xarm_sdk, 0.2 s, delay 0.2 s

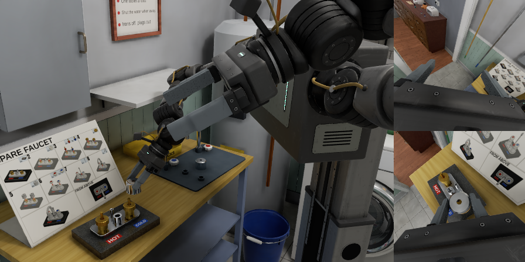R 505 -206 150, 63 18 -75, 28 -96 0, 48. L 449 419 607, 87 -7 -48, -6 -100 4, 110. Base. Camera 509 860 758, -18 -91 -37, -98 19 2
right.set_servo_cartesian([504.8, -206.0, 149.5, -179.7, -41.4, 15.8])
right.set_gripper_position(371)
left.set_servo_cartesian([448.7, 418.7, 607.4, 175.7, -61.0, 0.1])
left.set_gripper_position(850)
base.move(0.0, 0.0, 0.0)

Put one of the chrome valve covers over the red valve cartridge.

right.set_servo_cartesian([536.0, -166.6, 155.3, -179.8, -41.0, 20.4])
right.set_gripper_position(294)
left.set_servo_cartesian([448.6, 418.7, 607.4, 175.7, -61.0, 0.1])
base.move(0.1, 0.0, 0.0)
